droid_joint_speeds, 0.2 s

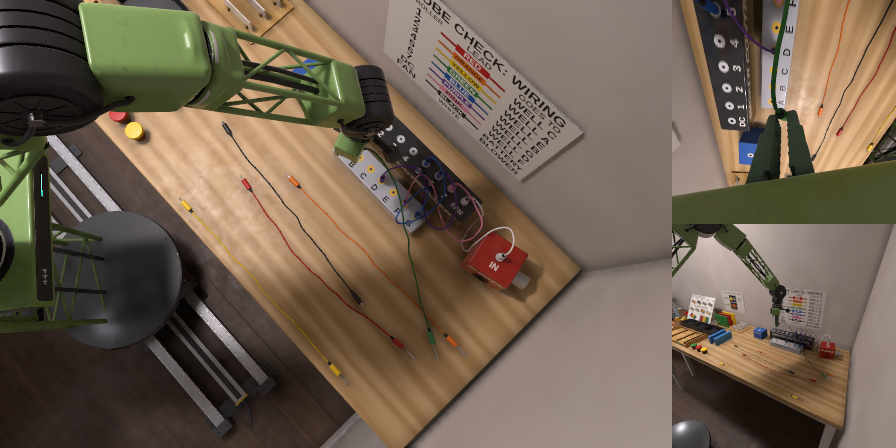R joints -6 42 96 2 44 39, 882 99 191, -3 2 -100, -56 -83 0, 10. Torso joints 740. Camera 826 -223 1188, -1 17 -99, 99 -14 -3

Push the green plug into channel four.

[-0.14, 0.01, -0.01, -1.07, -0.74, 0.59, 1.00, 0.001]
